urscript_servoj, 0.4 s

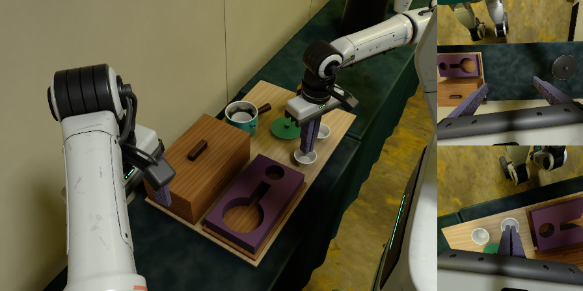R joints 102 72 -103 125 -87 87 -97, 362 -303 72, 0 0 -100, 50 87 0, 3. L joints 123 32 -97 80 -64 105 -130, 480 180 297, 0 0 -100, 0 100 0, 128. Torso joints 250. Base. Camera 208 391 814, 35 -59 -73, -88 -47 -4
servoj([1.7884, 1.2506, -1.7934, 2.1796, -1.5266, 1.5184, -1.6971]) # right
rq_move(250) # right
servoj([2.1476, 0.5565, -1.7009, 1.3978, -1.1145, 1.8274, -2.2720]) # left
rq_move(0) # left
set_torso([0.250])
set_base([0.000, 0.000, 0.0000])

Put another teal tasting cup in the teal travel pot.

servoj([1.7654, 1.2489, -1.8038, 2.1771, -1.5482, 1.4963, -1.6980]) # right
rq_move(242) # right
